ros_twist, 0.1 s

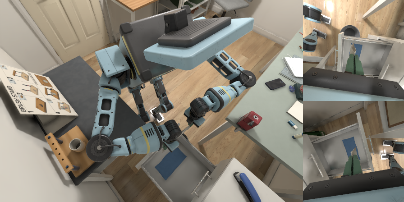R 448 -161 751, 13 -12 -98, -98 -16 -11, 2. L 409 52 752, 9 2 -100, 98 16 9, 2. Base. Camera 536 -330 1567, -41 27 -87, 49 87 3

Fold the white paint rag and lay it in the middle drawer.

right_twist: {linear: {x: 0.033, y: -0.126, z: -0.183}, angular: {x: -0.18, y: 0.09, z: 0.14}}
right_gripper: {position: 0.002}
left_twist: {linear: {x: -0.004, y: -0.127, z: -0.186}, angular: {x: -0.01, y: 0.12, z: 0.19}}
left_gripper: {position: 0.003}
cmd_vel: {linear: {x: 0.000, y: 0.000}, angular: {z: 0.00}}
